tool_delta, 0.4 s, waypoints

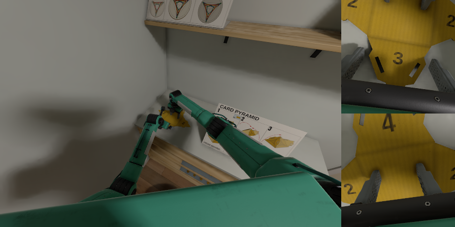R 34 723 608, 0 100 0, 82 0 -57, 60. L -33 711 510, 32 83 45, 82 -1 -57, 110. Base. Head -7 49. Camera 736, 0 75 66, 100 0 0

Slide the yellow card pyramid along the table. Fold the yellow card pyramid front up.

R499501506500499500501 L497500505 B500500500 E501500
